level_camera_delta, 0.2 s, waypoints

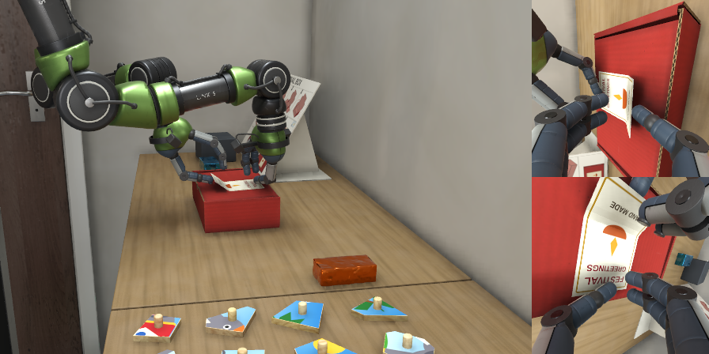R -22 306 1162, -26 77 58, -47 -63 62, 10, tips 0 -13 144, 12 14 146, -12 15 147. L -112 291 1135, 74 66 9, -66 75 -9, 27, tips 0 22 145, 12 -22 147, -12 -22 146. Base. Camera 394, 0 26 97, 100 0 0

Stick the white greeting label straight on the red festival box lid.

R501505499500501500526t500475506i500500500m500501499 L498501500499500500502t500501500i500500499m500500500 B500500500
